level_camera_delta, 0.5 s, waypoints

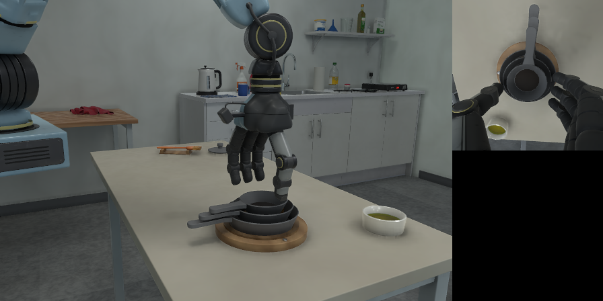R 76 227 731, 0 100 0, -47 0 88, 96, tips 0 -61 176, 30 57 178, 0 58 178, -30 57 178. Camera 336, 0 22 98, 100 -1 0

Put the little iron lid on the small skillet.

R500488500500500500499t500500500i500500500m500500500r500500500
